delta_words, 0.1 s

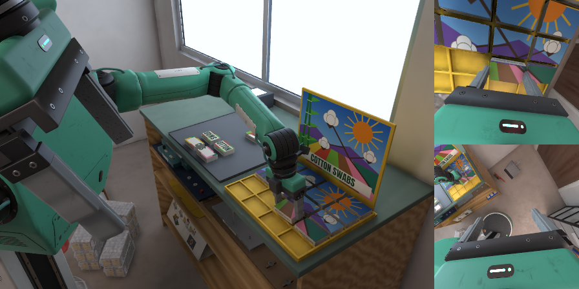R -95 153 224, 37 92 14, 15 8 -98, 110. L 173 631 696, 15 99 -3, 51 -10 -85, 74. Base. Camera 673, -2 51 86, 100 5 0

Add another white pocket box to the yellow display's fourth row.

R right 0 L right 3 down 5 away 1 tipnear 3 cw 1 tipleft 5 open 16 B500500500
